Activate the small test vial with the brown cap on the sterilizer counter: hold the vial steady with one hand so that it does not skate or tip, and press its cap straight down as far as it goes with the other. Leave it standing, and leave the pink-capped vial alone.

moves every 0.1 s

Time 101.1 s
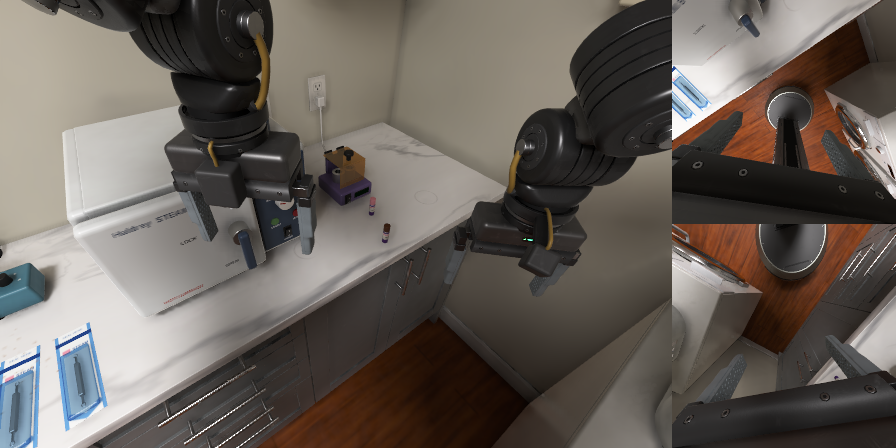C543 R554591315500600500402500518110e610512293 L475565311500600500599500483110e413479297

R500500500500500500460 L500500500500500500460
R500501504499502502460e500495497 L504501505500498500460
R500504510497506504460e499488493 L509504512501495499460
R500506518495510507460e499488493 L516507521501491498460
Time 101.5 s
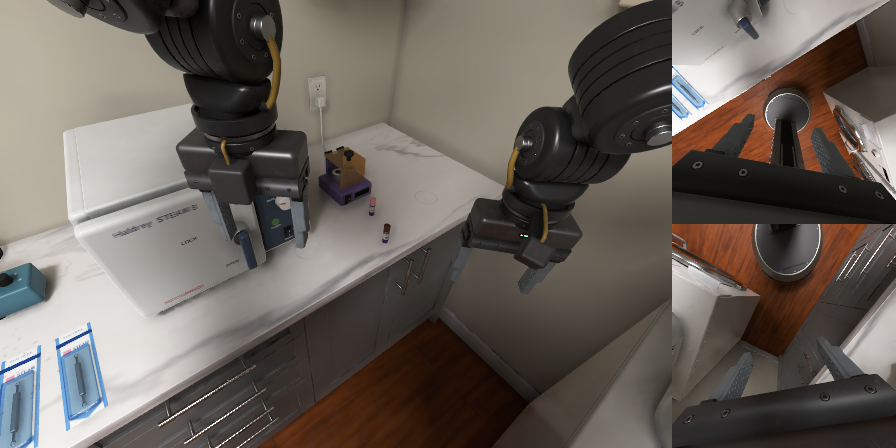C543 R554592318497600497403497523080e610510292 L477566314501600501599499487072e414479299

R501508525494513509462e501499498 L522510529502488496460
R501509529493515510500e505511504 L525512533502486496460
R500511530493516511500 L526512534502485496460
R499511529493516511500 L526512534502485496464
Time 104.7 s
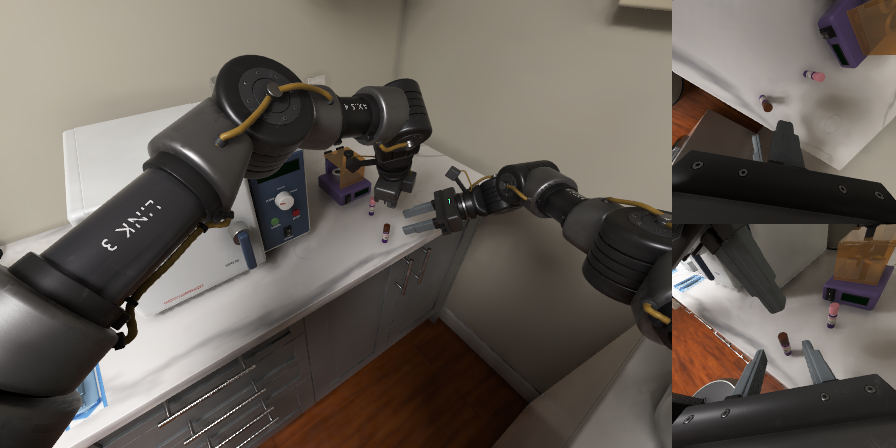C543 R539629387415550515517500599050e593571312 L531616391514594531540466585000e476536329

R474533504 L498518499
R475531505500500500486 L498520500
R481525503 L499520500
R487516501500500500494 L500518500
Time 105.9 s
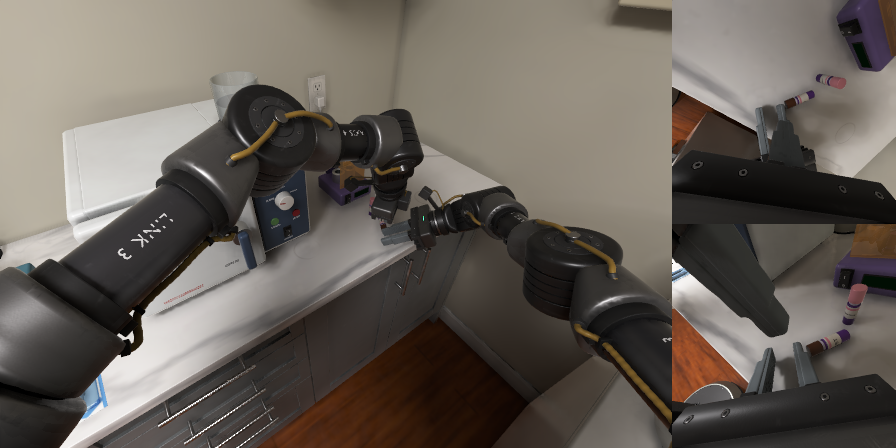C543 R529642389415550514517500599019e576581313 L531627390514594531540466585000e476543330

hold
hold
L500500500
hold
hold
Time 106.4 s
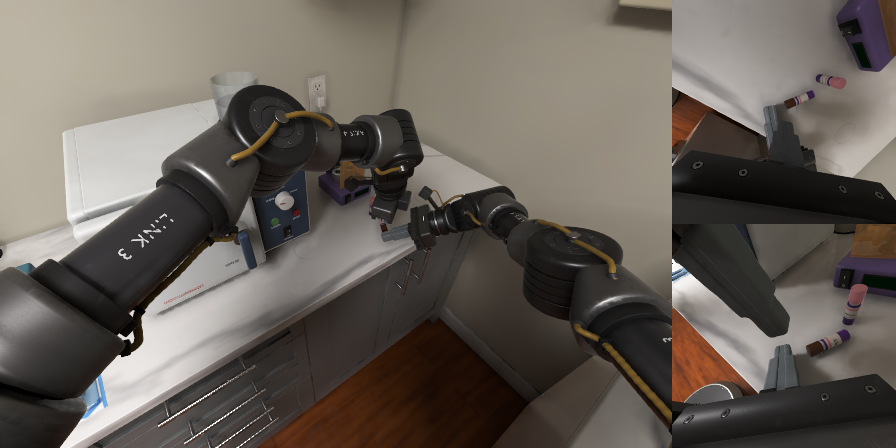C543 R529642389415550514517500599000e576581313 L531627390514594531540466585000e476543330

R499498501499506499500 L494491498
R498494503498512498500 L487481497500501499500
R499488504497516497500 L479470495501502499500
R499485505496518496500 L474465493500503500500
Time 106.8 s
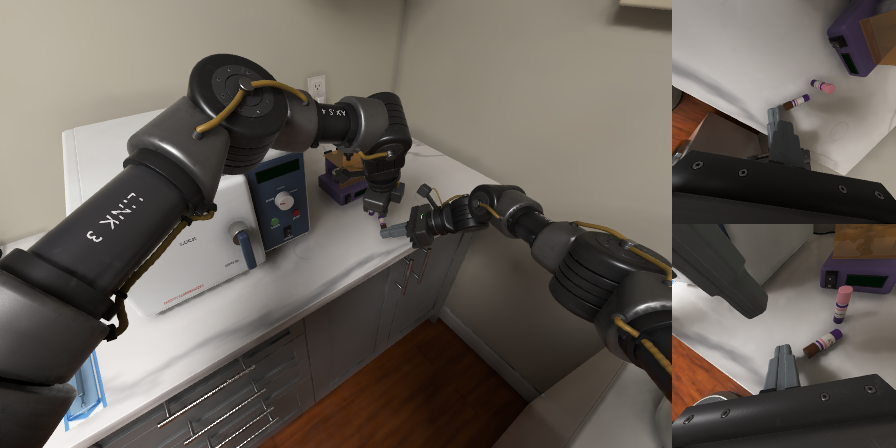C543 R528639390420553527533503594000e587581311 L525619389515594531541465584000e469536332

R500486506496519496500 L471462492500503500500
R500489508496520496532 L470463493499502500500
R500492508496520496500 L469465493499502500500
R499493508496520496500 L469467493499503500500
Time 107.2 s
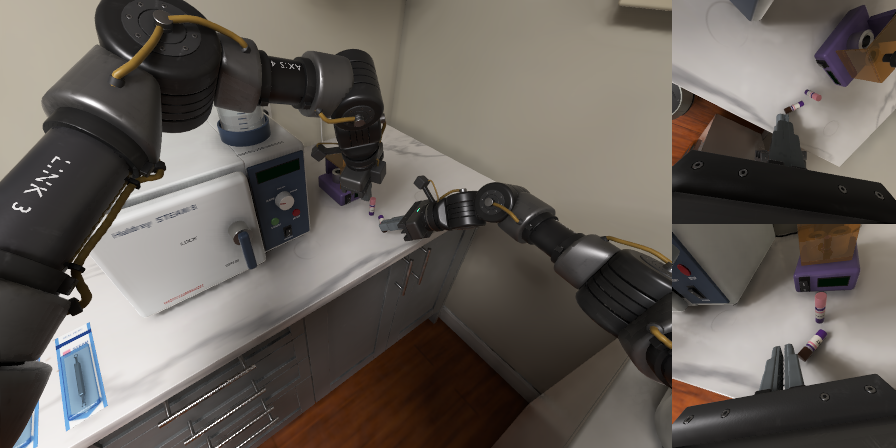C543 R528635393433560544558505581012e597585306 L513604386516594530544465583000e454523332

R499493508496520496500 L469469492
R500494508496520496500 L472473493500502501500
R500495509496520497500 L477479494500502501500
R500496509496520497500 L484486496
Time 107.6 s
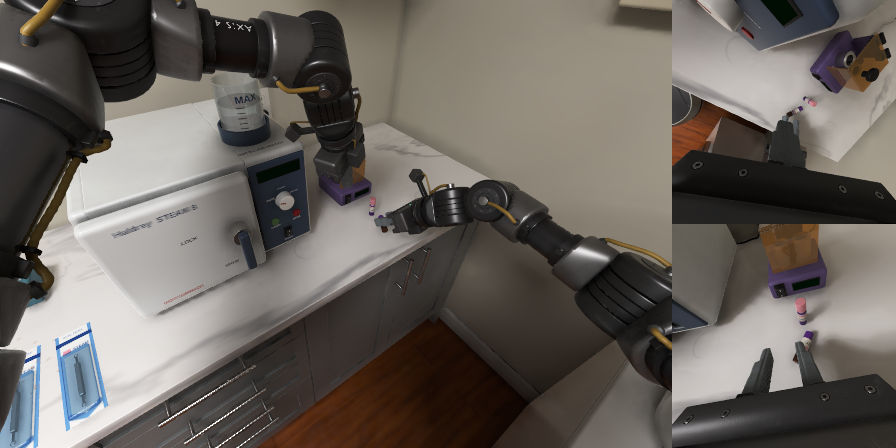C543 R528632397450565557578506562032e597587306 L503594384517594530547465581000e442514331

R501497510496520496500 L491493498
R501497512496520496500
R502499512496520496500
R503501512495520496500
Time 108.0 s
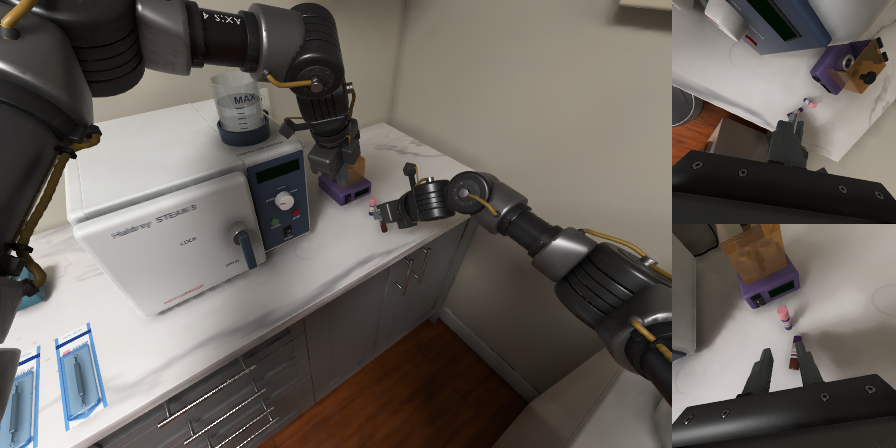C543 R529632401470571564593505538032e591585308 L502593383517594530547466581000e439513330

R504503510495520496500
R504504509496520496500
R503505506497517496500
R503503504497514496500
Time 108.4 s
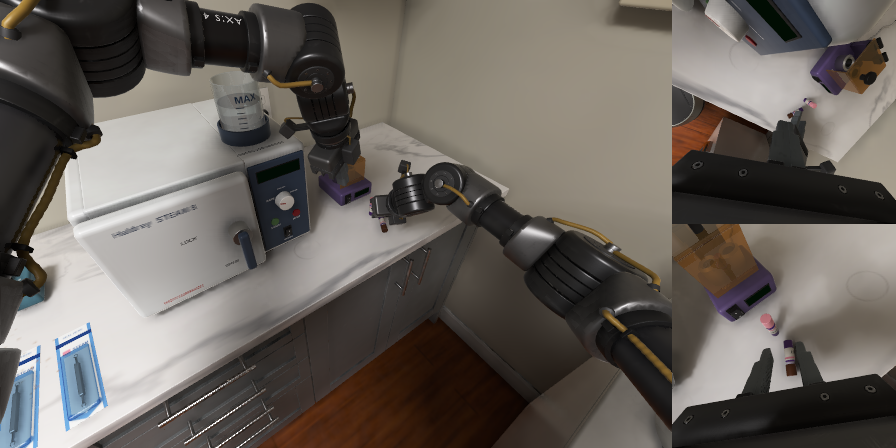C543 R530633405491576565599501513032e580583312 L502593383517594530547466582000e439513330

R502501502498509498500
R501500501499504499500
hold
hold
hold
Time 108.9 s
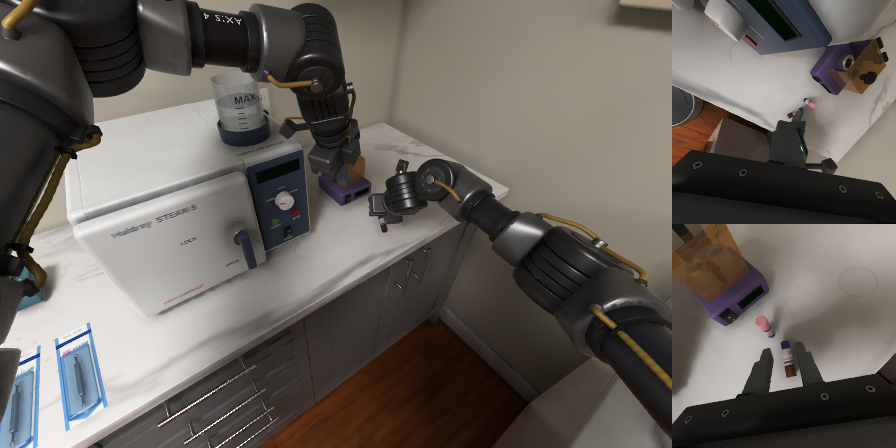C543 R530633405495577564600500507032e576582313 L502593383517594530547466582000e439513330

R500509502
R500518505500499500500
R500522506
R500517505
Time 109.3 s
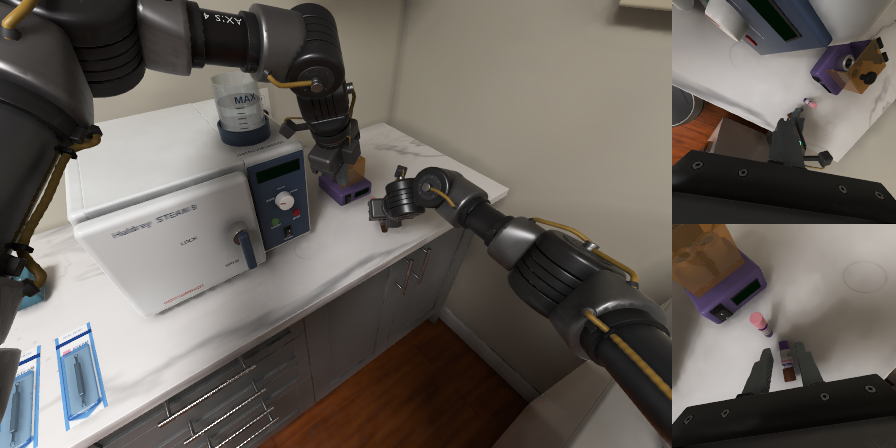C543 R531639407495577564600500508032e574583313 L502593383517594530547466582000e439513330

R499512503
R500508502
R500504501
R500503500
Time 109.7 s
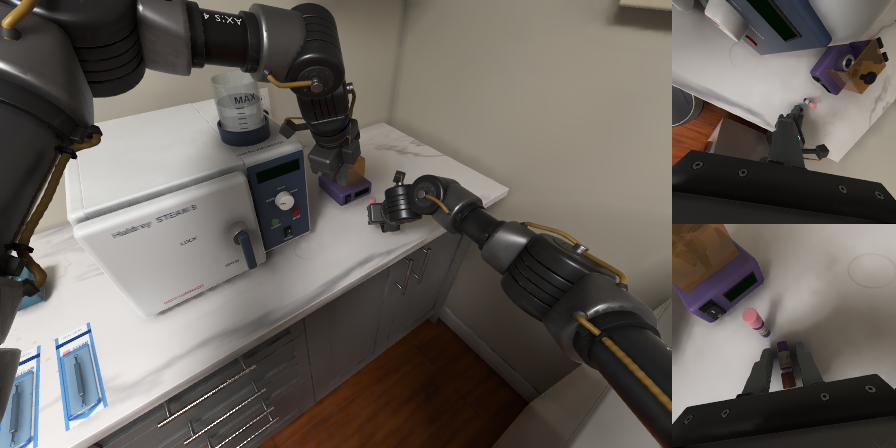C543 R531643408495577564600500508032e572585312 L502593383517594530547466582000e439513330

hold
hold
hold
R500500500500500500468
hold
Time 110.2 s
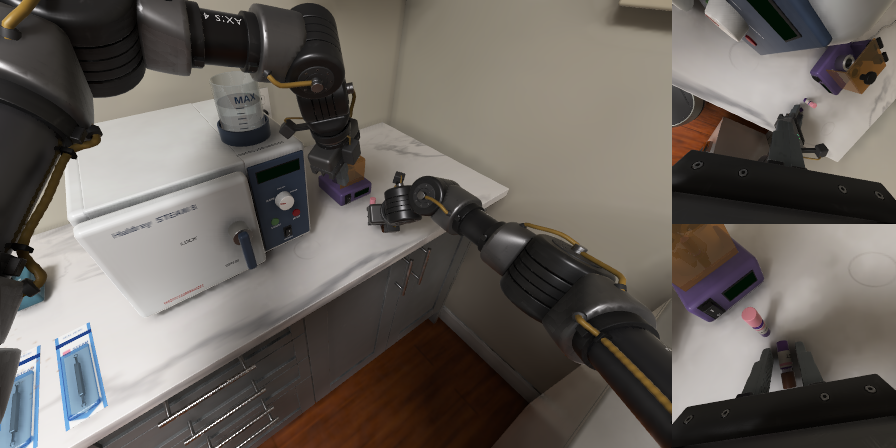C543 R530643408495577564600500508032e572585312 L502593383517594530547466582000e439513330

hold
hold
hold
hold
R500497500
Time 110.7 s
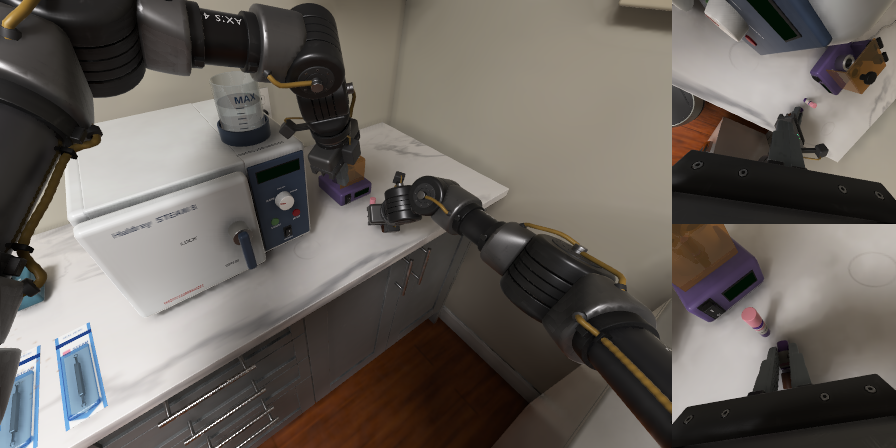C543 R530643408495577564600500508015e572585312 L502593383517594530547466582000e439513330

R500493499
R501487497
R501483494
R501484494
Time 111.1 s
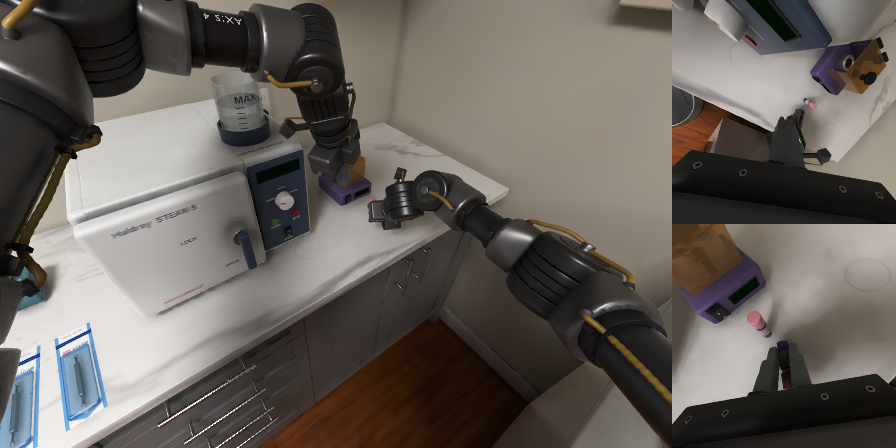C543 R531639407495577564600500508015e575583312 L502593383517594530547466582000e439513330

R500491497
hold
hold
hold
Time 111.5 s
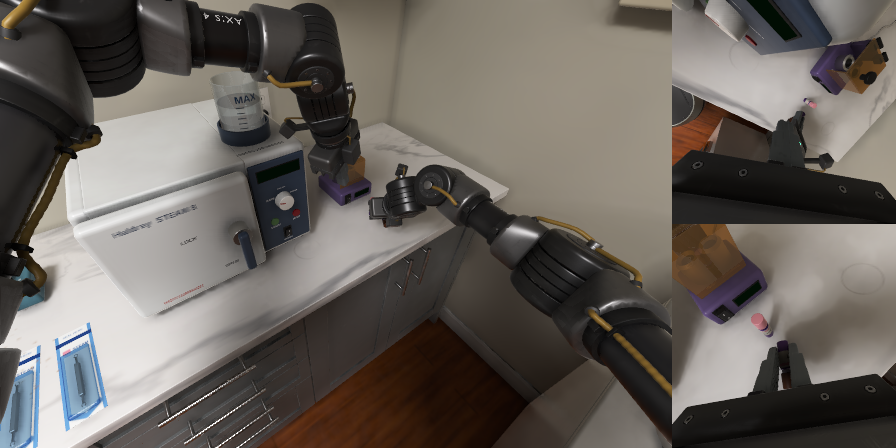C543 R531637406495577564600500508015e575583313 L502593383517594530547466582000e439513330

R500499498498504504500
R500499497495508508500
R500498496493512511500
R500498496492513512500
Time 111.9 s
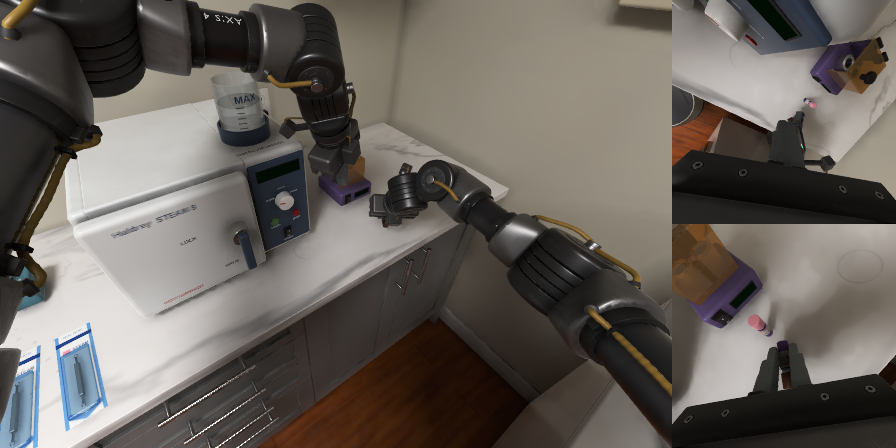C543 R531636405494580560600509498015e574582313 L502593383517594530547466581000e439513330

R500498495491514513500
R500499495491514513500
R500498495491514513500
R500498495491514513500
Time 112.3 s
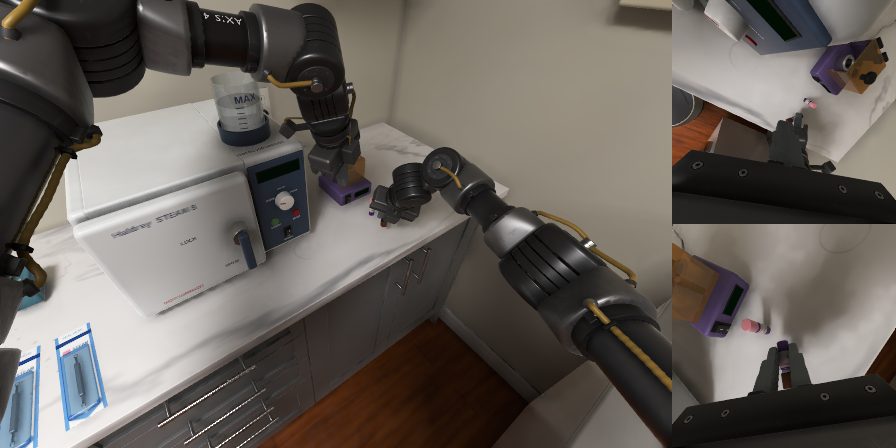C543 R531636403490585552594526477015e570581314 L502593383517594530547466582000e439513330

R500498495491514514500
R500499495491514514500
R500499495491513513500
R500499495491513513500
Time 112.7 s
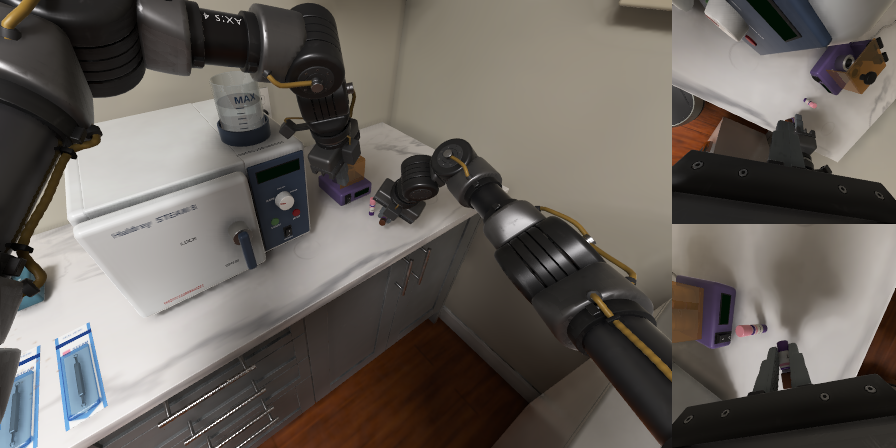C543 R531635401482588543581538456015e568578315 L502593383517594530547466582000e439513330

R500499495491514513500
R500499495491514513500
R500499495492514513500
R500500494492514513500
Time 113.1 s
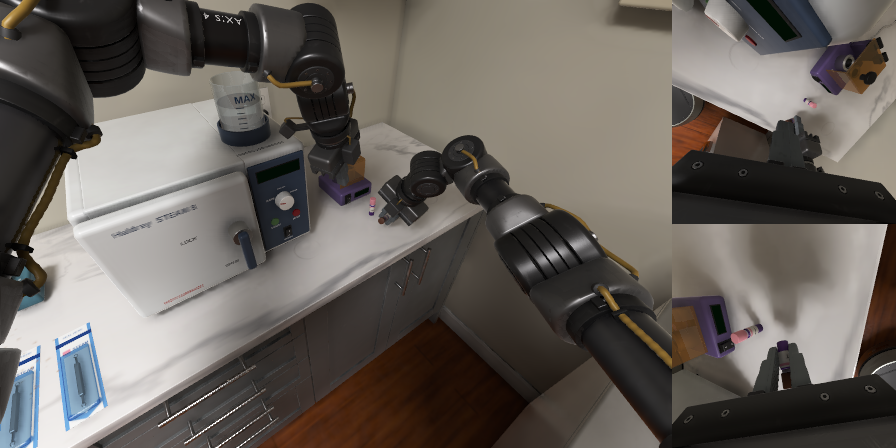C543 R531635400474589537563545436015e568576315 L502593383517594530547466582000e439513330

R500501494491514513500
R500500494491514514500
R499500494491513514500
R500501494492513513500
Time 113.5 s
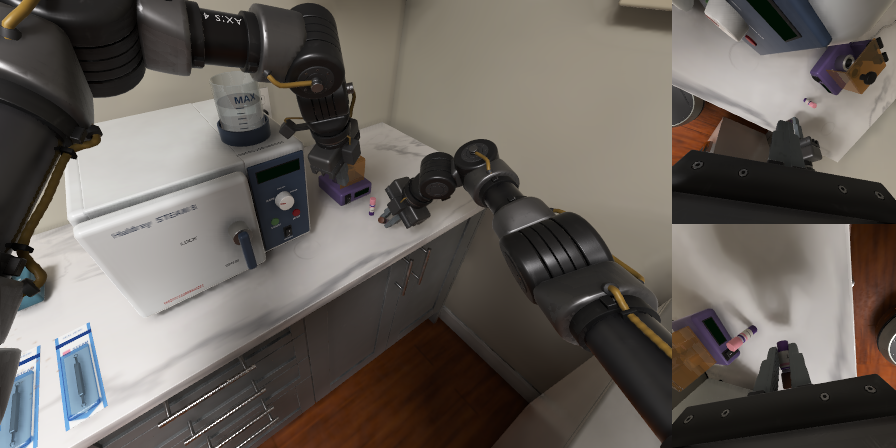C543 R531635397464587532540546421015e569576315 L502593383517594530547466582000e439513330

R500501495491514513500
R500502495491514513500 L501500500
R500502495491514514500 L508502502
R500503494492514514500 L516505504
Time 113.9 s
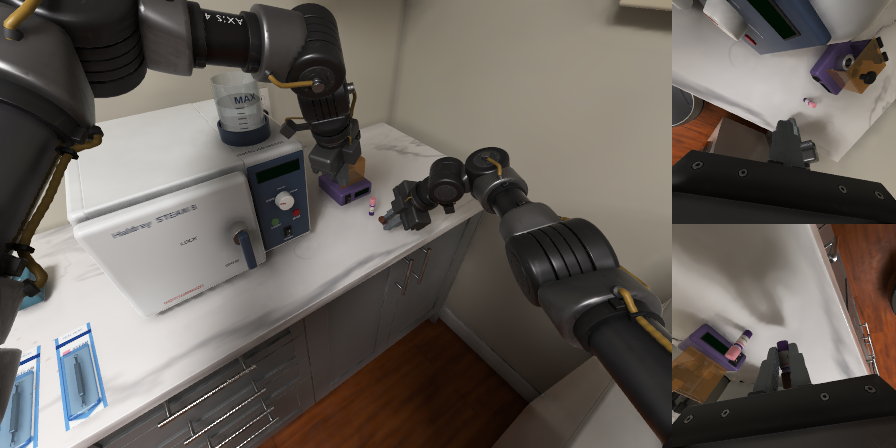C543 R531636395454584530515540410015e572579314 L503594384517594530547466582000e441513330

R500503495492514513500 L524510506
R500503495491513513500 L529513508
R500502496491513513500 L530516508
R499503495491513513500 L528518509
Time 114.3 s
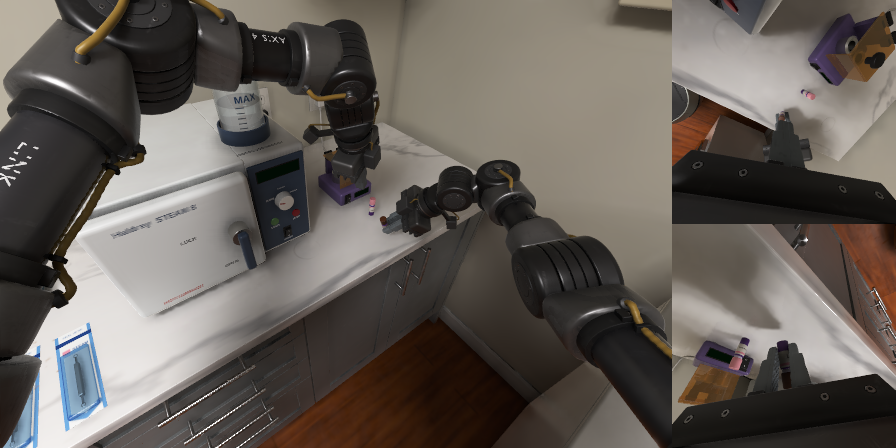C543 R530637393445578530491529405015e575584312 L513598387517594530547466582000e452518331

R498503495492514513500 L526521508
R498503496492514514500 L525523507
R499504496491514514500 L523525506
R500503496491513514500 L520527506
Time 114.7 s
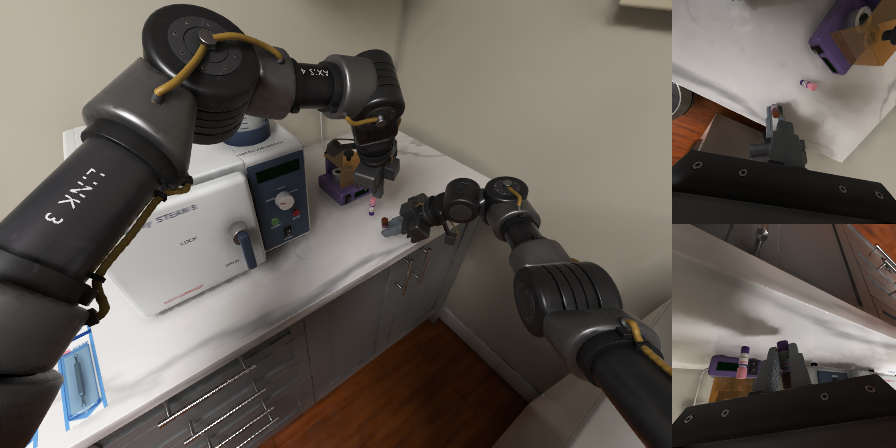C543 R530638392437570532468514406015e577592309 L523608390516594529547466582000e464527331

R499503496492512512500 L516530505
R499503497494511510500 L514531504
R499504499496507506500 L511530503
R500506500 L508527503
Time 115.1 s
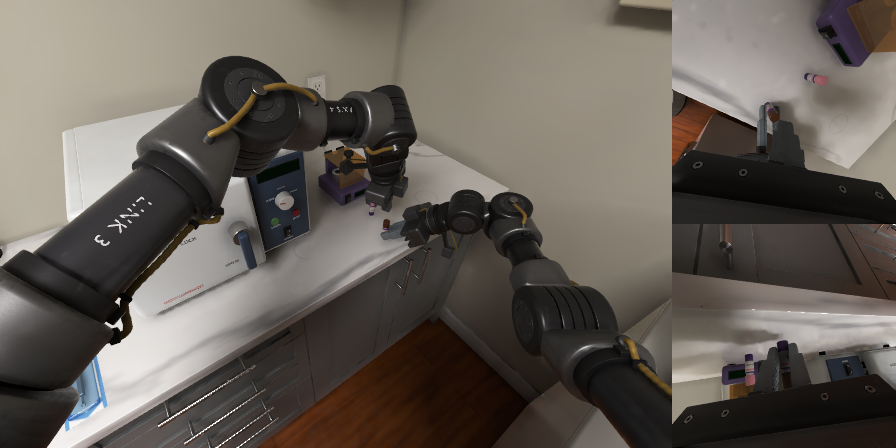C543 R530640391433565536453500412015e578600305 L529620391516594529547466582000e473538331

R500505500 L505522502
R500504499 L503516501
R500502499 L501508500
hold
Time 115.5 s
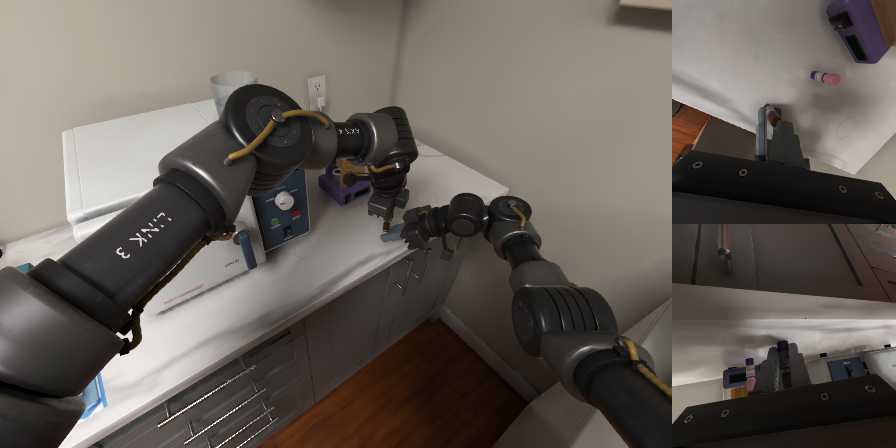C543 R530642390432564536453500412015e578600305 L531627392516594530547466582000e475543330

hold
hold
hold
R500501500 L500503500
L501506500e500509501
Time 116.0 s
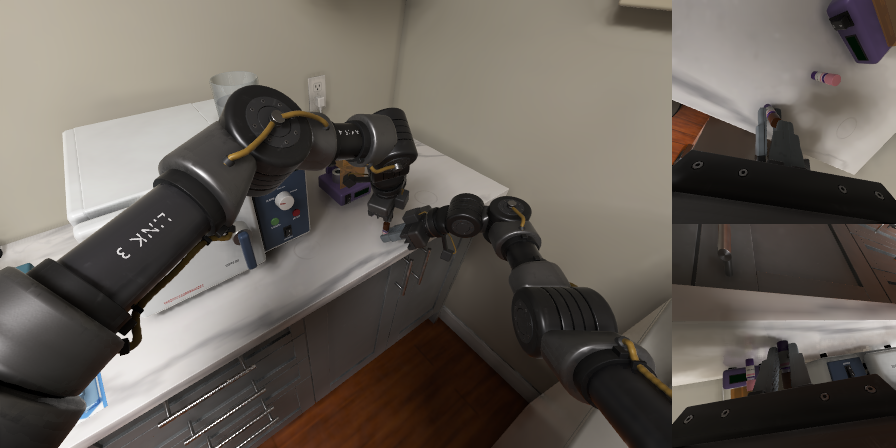C543 R530642391432564536453500412015e578600305 L531628392517594530547466581000e475544330

R499501500 L501509500e499512502
L500510500e499512502
L499510500
R500501500 L500512500
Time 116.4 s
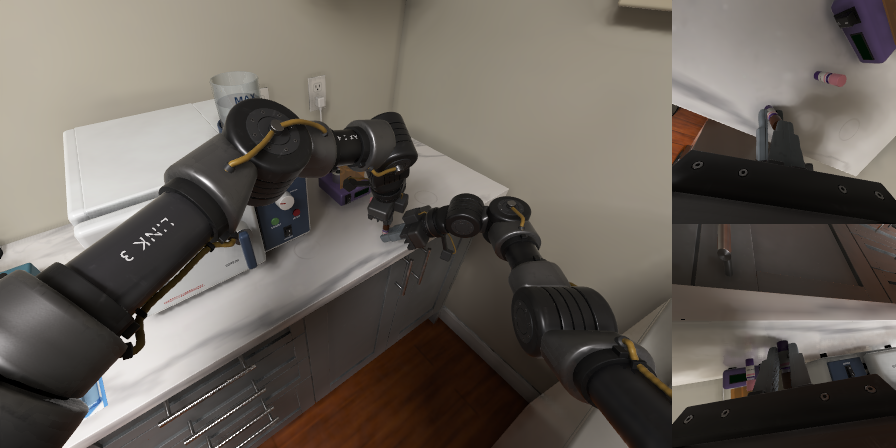C543 R530642391433564536453500412015e578600306 L531630392517594530547465581000e475547331

L500515500
L500516500499500500500
L500515500
L499517500
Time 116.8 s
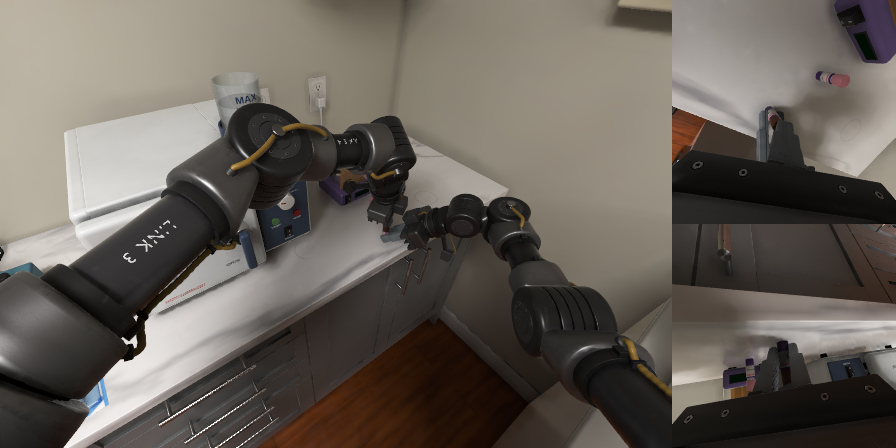C543 R530642391433564536453500412015e578600306 L531631393517594530547465581000e475549332

hold
hold
L500505500
R500501500500499500535 L500492501
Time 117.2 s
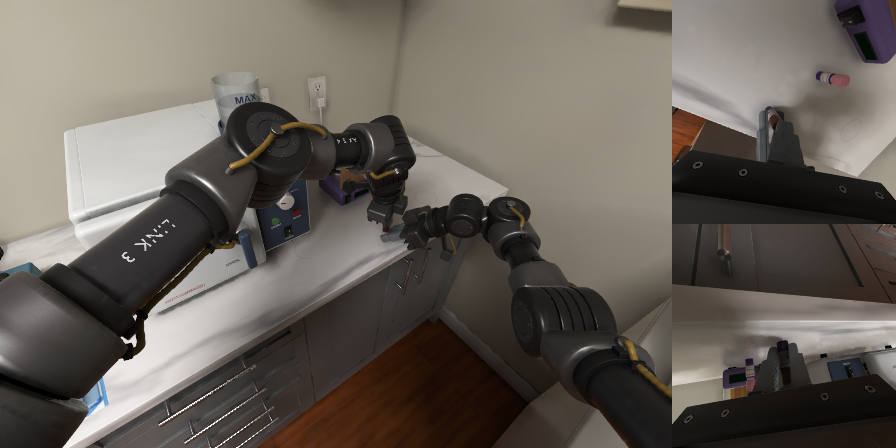C543 R530642391433564536453500412015e578600306 L531631392517594530547465581000e475548332

L500480501
L500469500
L499464497
L498463496500500500540
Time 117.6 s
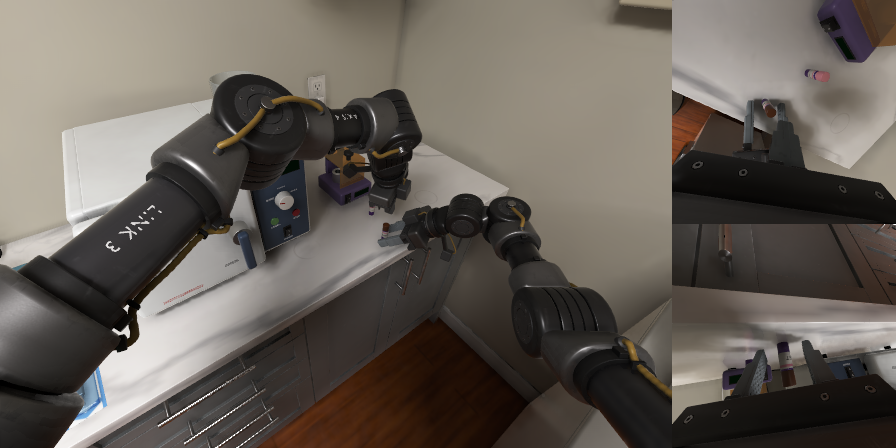C543 R530642390432564536453500411050e578600305 L531619392517594530547466582000e474541331

L496463494500500500540
R501499500 L495464492500500500540
R506494497 L495466491500500500540
R511485494 L495468491500500500538
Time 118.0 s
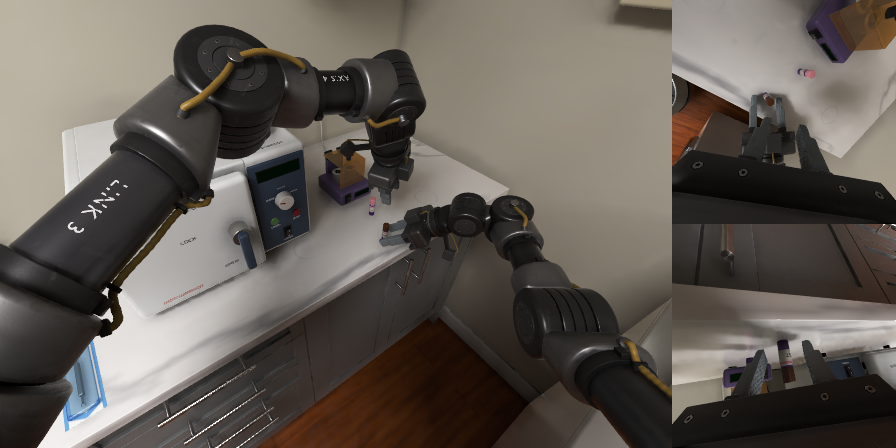C543 R531640390433565536453500412050e579600305 L529605388517594530547465581043e470530330

R516471491 L495473492
R517459491e516492500 L496477493
R514452494e524481503 L497483494
R508453496e528474504 L497486496
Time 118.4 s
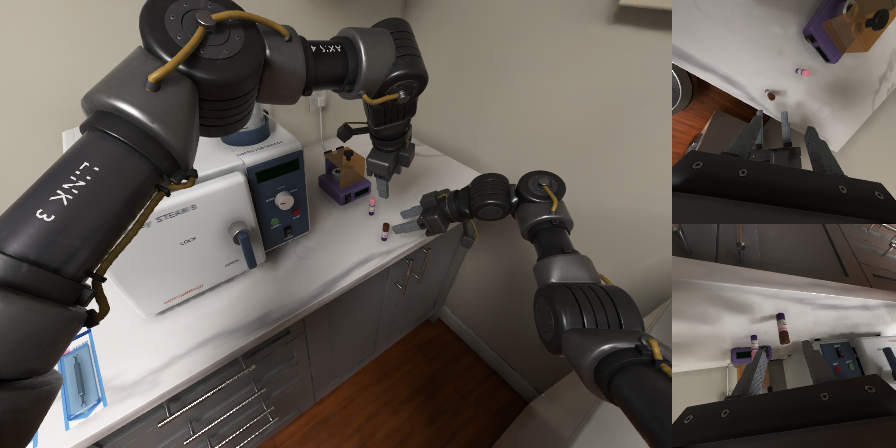C543 R537624387433564537453501412050e585598305 L528596386517594530547465581060e466523329

R504462497e524474505 L498491497
R501473497e516480504 L499494498
R500485498
hold
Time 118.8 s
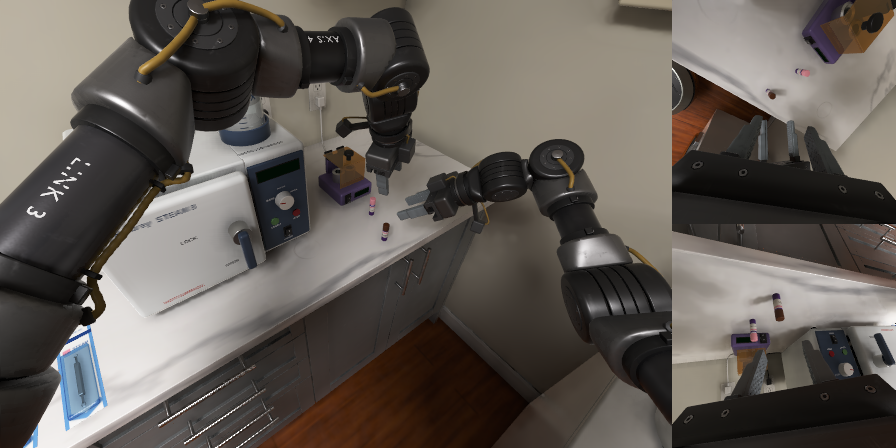C543 R538615386433565536453500412050e592590306 L527594385517594530547465581060e466521328

L500500500
hold
R499499500
hold
hold
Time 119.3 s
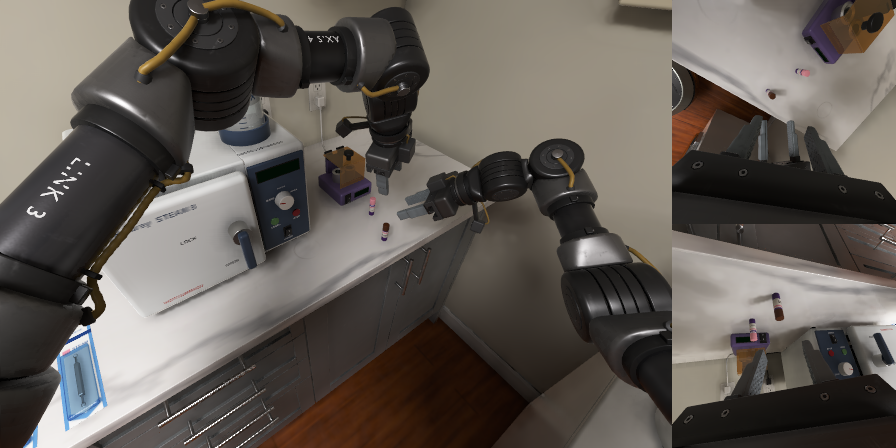C543 R538614386432564536453500412050e592589306 L527594385517594530547466581060e466521328

R499499500
hold
hold
R500500500
hold
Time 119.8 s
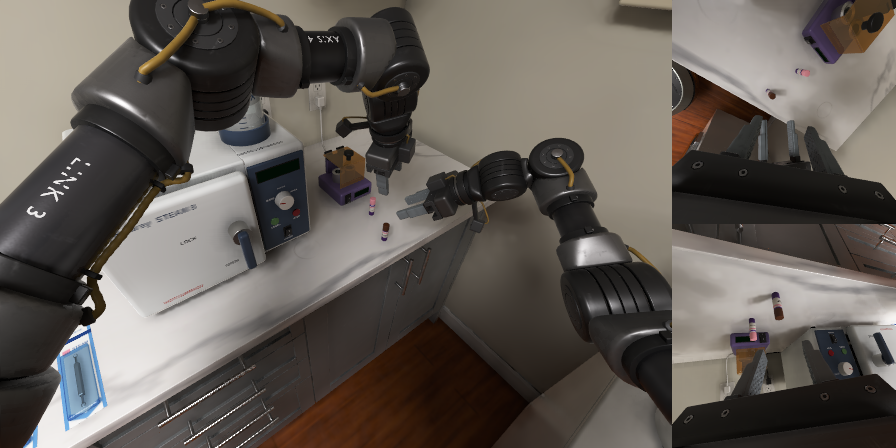C543 R537614386432564536453500412050e592589306 L527594385517594530547466581060e466521328

hold
hold
hold
hold
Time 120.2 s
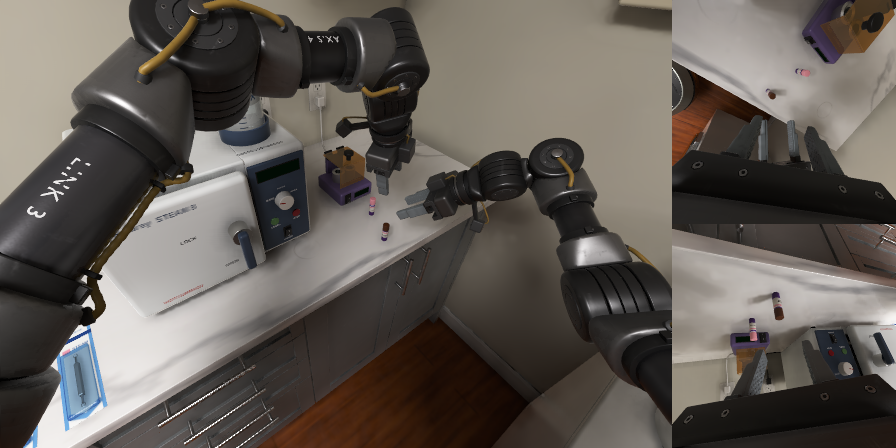C543 R537614386432564536453500412050e592589306 L527594385517594530547466581060e466521328

done
